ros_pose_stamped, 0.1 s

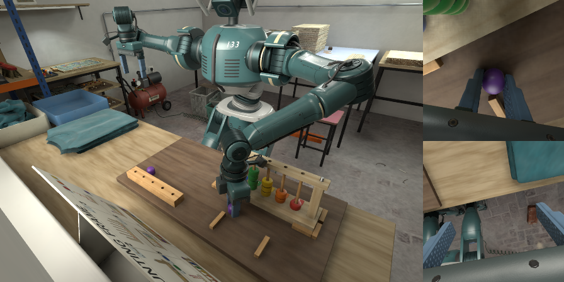R 286 -321 282, 0 0 -100, 0 -100 0, 110. L 465 296 31, 0 -1 -100, 61 79 0, 27. Base. Camera 848 534 530, -66 -53 -52, -61 79 -3
right_pose: {position: {x: 0.2860, y: -0.3207, z: 0.2815}, orientation: {x: 1.000, y: 0.000, z: -0.001, w: 0.000}}
right_gripper: {position: 0.1100}
left_pose: {position: {x: 0.4652, y: 0.2960, z: 0.0310}, orientation: {x: 0.321, y: 0.947, z: -0.002, w: 0.002}}
left_gripper: {position: 0.0267}
base: {forward: 0.0000, left: 0.0000, turn_left: 0.000}

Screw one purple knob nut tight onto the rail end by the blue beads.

right_pose: {position: {x: 0.2861, y: -0.3208, z: 0.2818}, orientation: {x: 1.000, y: 0.000, z: 0.000, w: 0.000}}
left_pose: {position: {x: 0.4643, y: 0.2956, z: 0.0420}, orientation: {x: 0.317, y: 0.949, z: -0.002, w: 0.002}}
left_gripper: {position: 0.0209}
